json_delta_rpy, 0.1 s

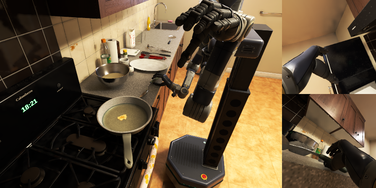R 433 -51 945, 96 -9 -28, 26 -19 95, 26, tips 15 26 124, 21 67 125, 4 67 125, -12 68 121, -27 70 109. L 202 703 1485, 50 73 -47, -1 -54 -84, 96, tips 15 12 123, 21 -106 124, 4 -106 125, -13 -107 122, -28 -104 102. Camera 179 1027 1591, 26 -78 -57, -95 -31 -1

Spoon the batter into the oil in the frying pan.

{"right": {"position": {"x": -0.9, "y": 0.0, "z": 0.3}}}
